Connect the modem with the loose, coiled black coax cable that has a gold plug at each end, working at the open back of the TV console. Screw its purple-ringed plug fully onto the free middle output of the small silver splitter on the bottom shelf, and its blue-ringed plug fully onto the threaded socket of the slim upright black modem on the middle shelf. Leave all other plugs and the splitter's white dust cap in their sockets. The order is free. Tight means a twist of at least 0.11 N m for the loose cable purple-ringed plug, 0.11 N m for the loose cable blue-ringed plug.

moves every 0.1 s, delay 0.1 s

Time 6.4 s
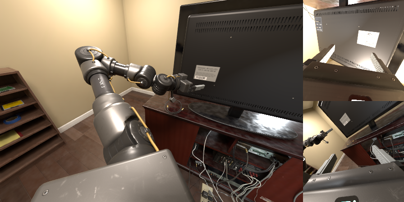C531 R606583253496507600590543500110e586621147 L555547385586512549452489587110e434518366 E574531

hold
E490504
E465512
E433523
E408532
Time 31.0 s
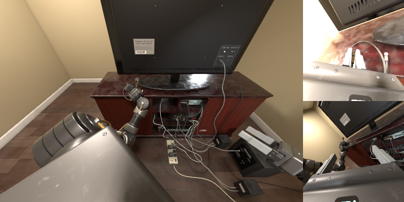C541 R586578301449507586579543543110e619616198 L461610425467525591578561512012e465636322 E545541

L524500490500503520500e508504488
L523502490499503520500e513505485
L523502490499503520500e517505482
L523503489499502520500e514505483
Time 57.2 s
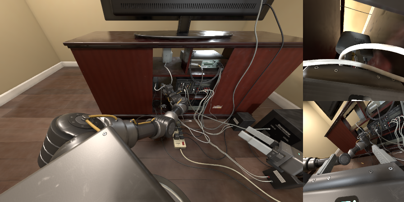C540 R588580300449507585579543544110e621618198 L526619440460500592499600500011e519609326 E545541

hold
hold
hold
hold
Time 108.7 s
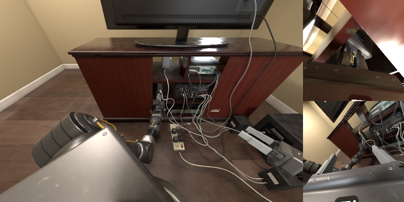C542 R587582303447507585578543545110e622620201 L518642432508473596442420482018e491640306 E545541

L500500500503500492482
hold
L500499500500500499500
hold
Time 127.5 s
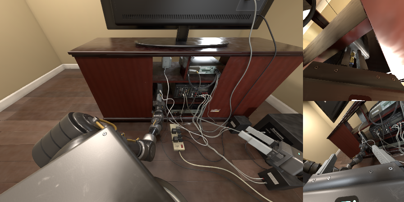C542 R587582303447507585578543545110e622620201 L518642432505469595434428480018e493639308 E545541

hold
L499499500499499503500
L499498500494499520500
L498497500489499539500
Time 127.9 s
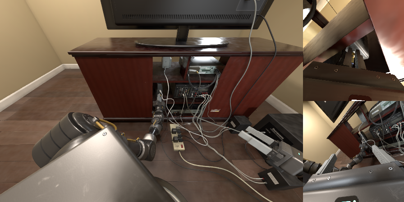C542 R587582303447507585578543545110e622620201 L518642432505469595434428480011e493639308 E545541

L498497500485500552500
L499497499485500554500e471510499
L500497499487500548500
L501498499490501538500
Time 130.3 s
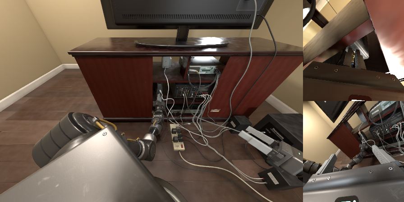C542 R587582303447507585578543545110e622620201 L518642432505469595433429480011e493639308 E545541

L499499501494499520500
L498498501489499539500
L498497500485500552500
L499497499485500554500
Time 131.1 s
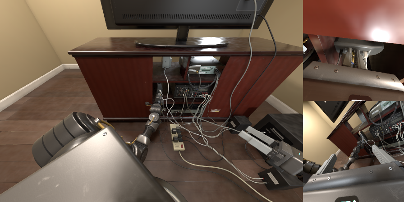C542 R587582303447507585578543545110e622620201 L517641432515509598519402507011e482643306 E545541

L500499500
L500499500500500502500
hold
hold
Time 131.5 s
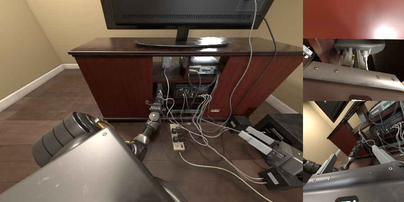C542 R587582303447507585578543545110e622620201 L517640432515512598526404508011e480643307 E545541

hold
L500500500501500499510
L500500500501500499507
hold
hold
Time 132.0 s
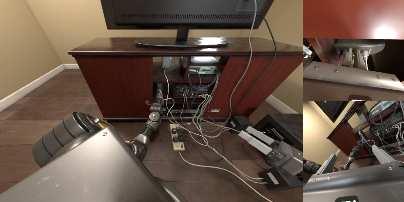C542 R587582303447507585578543545110e622620201 L517641432515512598526404508011e480643307 E545541

hold
hold
L500501500503500490500
L500502501508500471500
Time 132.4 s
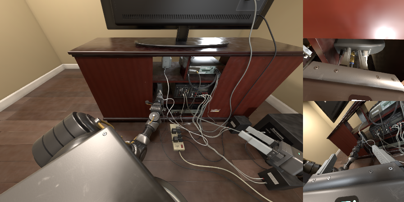C542 R587582303447507585578543545110e622620201 L517640432515511598525403507018e481643307 E545541

L500503500513500453500
L501503500516500445500
L501502499515500448500
L501502500513500456500
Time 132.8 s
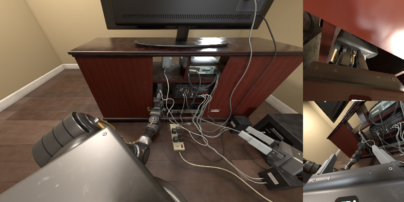C542 R587582303447507585578543545110e622620201 L518642432513484598466407490018e485643305 E545541

L501501500509500469500
L501500500506500482500
L500499500503500492482
L500499500501500497500
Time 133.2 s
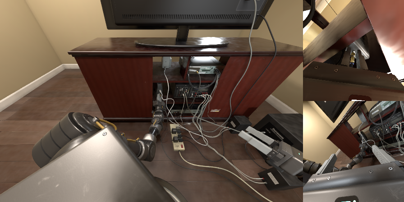C542 R587582303447507585578543545110e622620201 L518642432504469595434427480018e493639308 E545541

hold
L500500500
L499499500497500511500
L499498500491500530500
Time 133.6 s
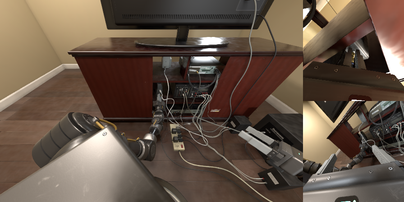C542 R587582303447507585578543545110e622620201 L518642432504469595434428480011e493638308 E545541

L498497500487500547500
L499497499485500554500
L499497499486500551500
L500497499489500543500e485502507
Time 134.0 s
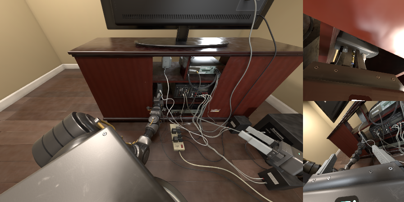C542 R587582303447507585578543545110e622620201 L517641432516495599488401497011e485643305 E545541

L500498500492500531500
L500499500496500518500
L500499500498500509510
L500500500500500503507
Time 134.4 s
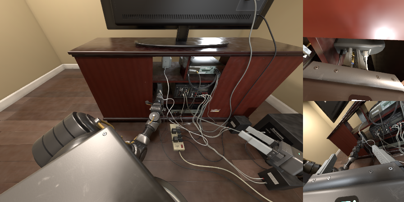C542 R587582303447507585578543545110e622620201 L517641432515512598525403508011e481643307 E545541

hold
hold
L500500500503500489500
L500501500509500470500
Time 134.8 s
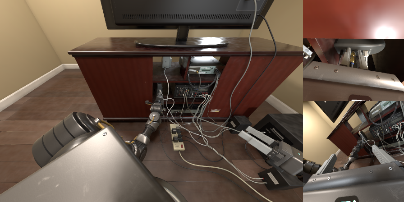C542 R587582303447507585578543545110e622620201 L517640432515511598526404507018e481643307 E545541

L500503500513500453500
L501504500516501445500
L501502500515501448500
L501502499513500457500
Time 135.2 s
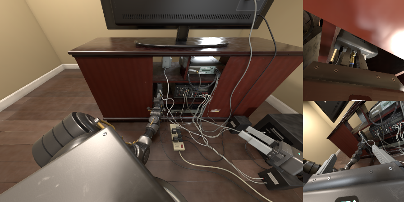C542 R587582303447507585578543545110e622620201 L518642432513484598466406490018e485643305 E545541

L501500499509500468500
L501500500505500481500
L500500500502500491482
hold
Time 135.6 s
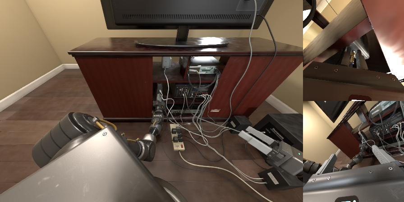C542 R587582303447507585578543545110e622620201 L518642432505470595434428480018e493639308 E545541

hold
hold
hold
hold
L499499501497500511500
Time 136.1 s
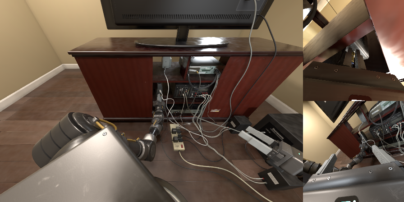C542 R587582303447507585578543545110e622620201 L518642432504469595433428480011e493639308 E545541

L499498501492500530500
L498497500487500547500
L499497499485500555500
L499497499486500552500e476506502
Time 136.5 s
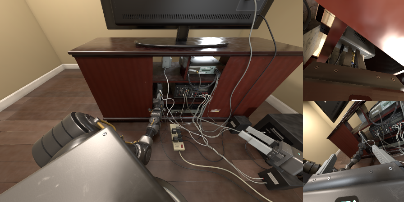C542 R587582303447507585578543545110e622620201 L517641432514487598470405491011e487642305 E545541

L500497499489500543500
L500497499493500530500
L500498500496500518500
L500499500498500509510
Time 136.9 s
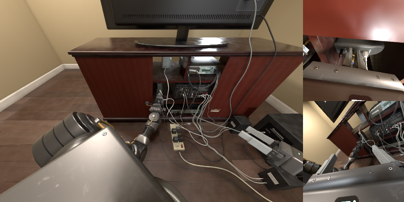C542 R587582303447507585578543545110e622620201 L517641432515510598521403507011e481643306 E545541

L500500501500500503507
hold
hold
L500500500503500489500
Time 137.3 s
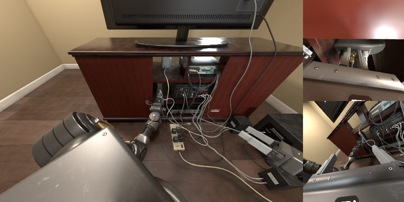C542 R587582303447507585578543545110e622620201 L517641432514512598526404508018e481643307 E545541

L500501500509500470500
L500503500513500453500
L501504500516500445500
L501503499515500448500
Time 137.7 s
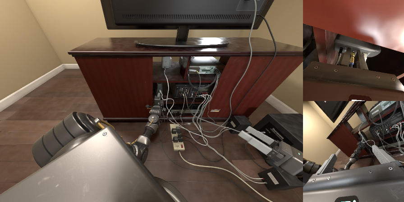C542 R587582303447507585578543545110e622620201 L517641432515492599484401495018e483643305 E545541

L501502499513501457500
L501500499509501470500
L501500500505500482500
L500500500502499491482
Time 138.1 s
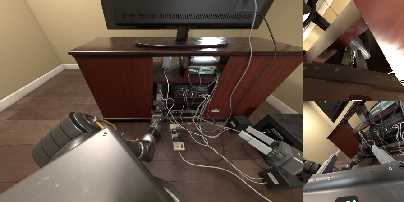C542 R587582303447507585578543545110e622620201 L518642432506471595437425481018e491640307 E545541

L500500500501500497500
hold
hold
L499499500497500511500
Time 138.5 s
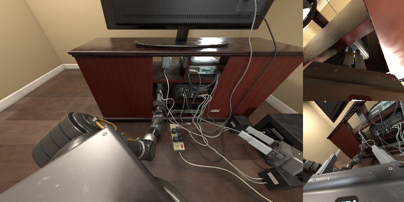C542 R587582303447507585578543545110e622620201 L518642432505469595433428480011e493639308 E545541

L499498500492499530500
L498497500487499547500
L499496500485500555500e468512496
L499497499486500552500e474507503
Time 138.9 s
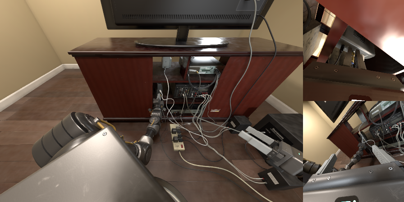C542 R587582303447507585578543545110e622620201 L518642432513486598469405491011e487642305 E545541

L500496499489500543500
L500497499492500531500
L500498500496500518500
L500499500498500508500
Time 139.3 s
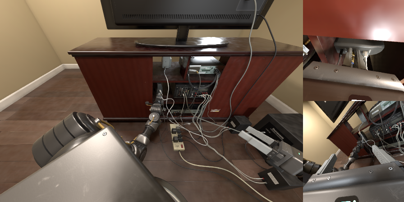C542 R587582303447507585578543545110e622620201 L517641432515511598522403507011e480643307 E545541

L500499501500500503500
hold
hold
hold
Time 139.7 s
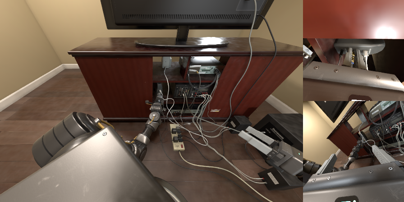C542 R587582303447507585578543545110e622620201 L517640432514512598526404508011e480643307 E545541

L500500500501500499510
L500500500501500500507
hold
L500500500500500500500
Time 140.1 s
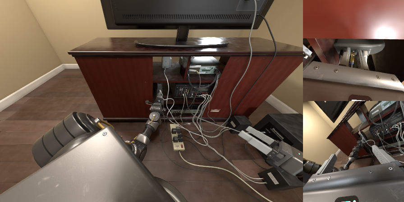C542 R587582303447507585578543545110e622620201 L517640432514512598526404508019e480643307 E545541

L500501500503503489500
L500502501508507470500
L499504501513508454500
L500504501515506446500
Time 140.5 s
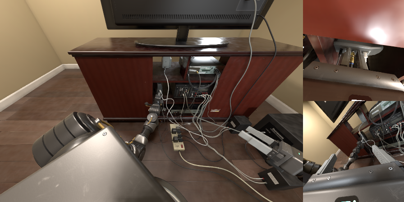C542 R587582303447507585578543545110e622620201 L517641432521500598503400500018e479644307 E545541

L501503500515503447500
L501502499513501456500
L500501499509500469500
L500500500505500482500
